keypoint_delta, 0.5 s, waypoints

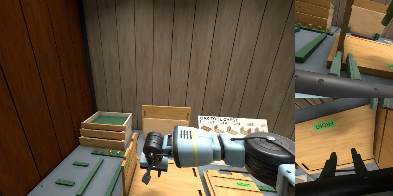R 30 485 406, 3 96 26, -99 -1 14, 34. L -91 580 354, 14 7 99, 99 1 -14, 13. Base. Head -4 17. Camera 618, 0 29 96, 100 0 0

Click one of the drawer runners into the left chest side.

R499500501501500498501501499 L500501500488498502514498498 B500500500
